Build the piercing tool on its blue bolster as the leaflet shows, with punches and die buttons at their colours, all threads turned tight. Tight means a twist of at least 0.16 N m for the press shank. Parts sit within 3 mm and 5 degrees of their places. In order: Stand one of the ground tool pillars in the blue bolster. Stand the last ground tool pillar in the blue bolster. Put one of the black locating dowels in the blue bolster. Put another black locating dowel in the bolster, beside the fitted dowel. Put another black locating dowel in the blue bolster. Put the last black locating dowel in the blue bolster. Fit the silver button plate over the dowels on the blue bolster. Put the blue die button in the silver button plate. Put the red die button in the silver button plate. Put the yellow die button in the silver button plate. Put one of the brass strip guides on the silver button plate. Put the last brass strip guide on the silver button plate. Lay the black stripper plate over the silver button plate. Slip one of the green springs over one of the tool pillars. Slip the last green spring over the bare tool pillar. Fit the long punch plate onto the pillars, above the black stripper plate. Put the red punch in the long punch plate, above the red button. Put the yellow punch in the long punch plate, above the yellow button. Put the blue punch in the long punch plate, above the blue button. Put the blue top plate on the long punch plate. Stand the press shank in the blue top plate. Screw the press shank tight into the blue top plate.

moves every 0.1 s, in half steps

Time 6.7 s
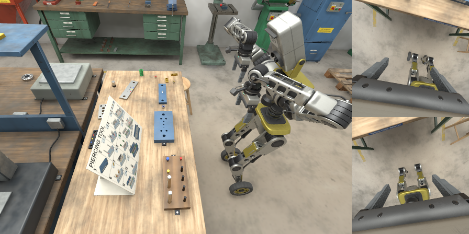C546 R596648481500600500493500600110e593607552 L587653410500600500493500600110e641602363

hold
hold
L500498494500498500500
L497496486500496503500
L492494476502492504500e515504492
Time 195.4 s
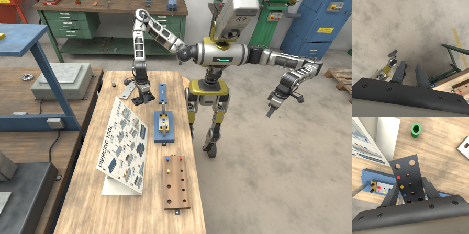C546 R463690466500600500441500581058e458596528 L635670427501600500434500425029e689625475

R555498464500450500500
R554496465500450500500
R554496465500450500500
R554496465500450500500
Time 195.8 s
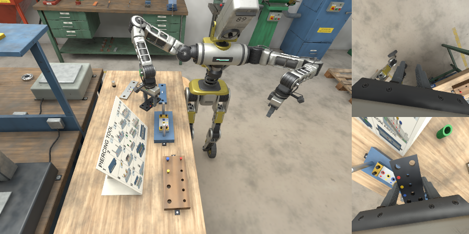C546 R475690458499600500415500553058e453603520 L635670427501600500434500425029e689625475

R555496464499450499500
R555496464499450499500
R555498464500448500500
R554500465500448500500
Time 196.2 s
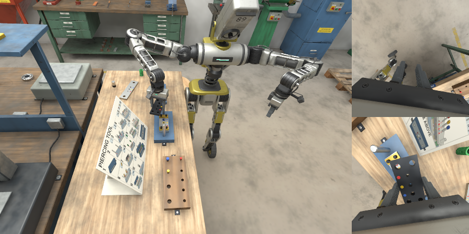C546 R486690450500600500402500518058e448616510 L635670427501600500434500425029e689625475

R548514468501454499500
R543530471500460500500e499672450
R529554480499474499500e511626467
R515570489e511564488
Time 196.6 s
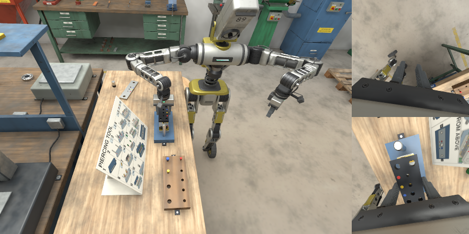C546 R494699445500600500400500493058e447646500 L635671427501600500434500425029e689625475

R504566498500498500500e506530500
R501546501e504518501
R500522500e501508501
R500506500e500498500
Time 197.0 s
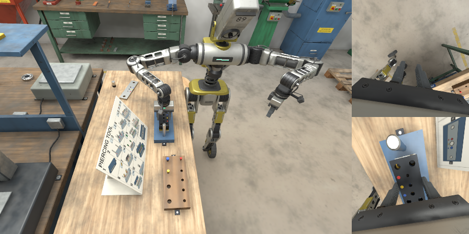C546 R494708445500600500400500493058e448651501 L635670427501600500434500425029e689625475

Re499494499
hold
hold
hold
R501498501
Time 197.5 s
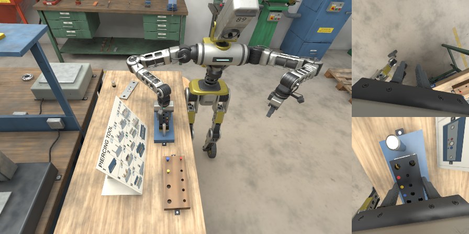C546 R494708445500600500400500493058e448650501 L635670427501600500434500425029e689625475

R503504500
R503508500
R500508500
R500506500
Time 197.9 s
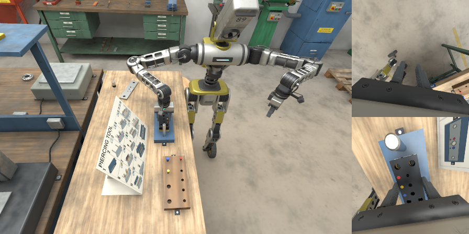C546 R494710445500600500400500493058e448652500 L635670427501600500434500425029e689625475

R501506501
R501506501
R500506500
R500506500
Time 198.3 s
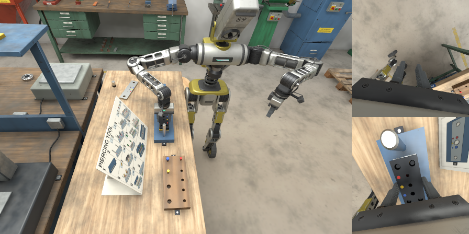C546 R494712445500600500400500493058e448652501 L635670427501600500434500425029e689625475

R500506500
R501504501
hold
hold
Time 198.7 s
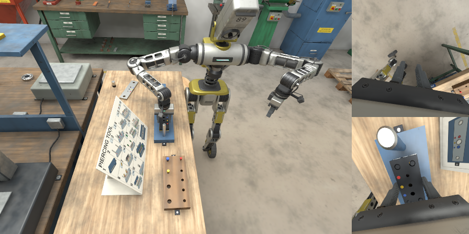C546 R494714445500600500400500493058e448653501 L635670427501600500434500425029e689625475

hold
R500500500500500500511
hold
R500500500
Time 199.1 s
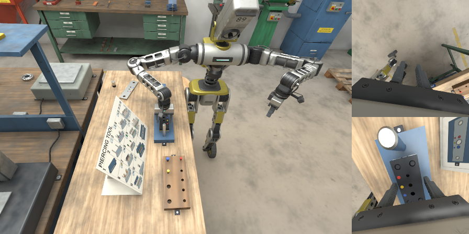C546 R494714445500600500400500493069e448653501 L635670427501600500434500425029e689625475

hold
R500494500
R500482500
R494468503
R485462508
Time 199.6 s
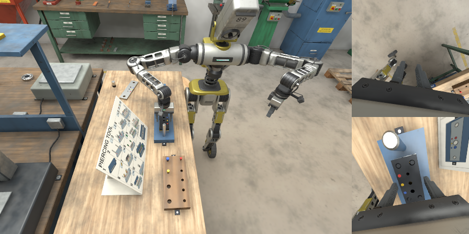C546 R494710445500600500400500493069e448651501 L635670427501600500434500425029e689625475

R472466515500500500497
R456476522500498500500
R443484527e504340522
R429486533e518354533
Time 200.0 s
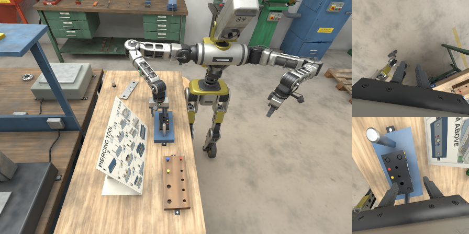C546 R485705450500600500400500492066e446625505 L635670427501600500434500425029e689625475

R413484539
R403482544500502500495
R398480543
R398482537500500500497
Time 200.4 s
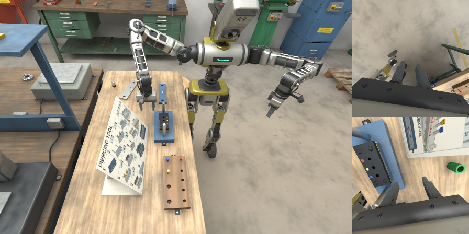C546 R466701458500600500400500493061e452603515 L635670427501600500434500425029e689625475

R395482529
R395480517501498501496
R393478505
R398480493500500500497
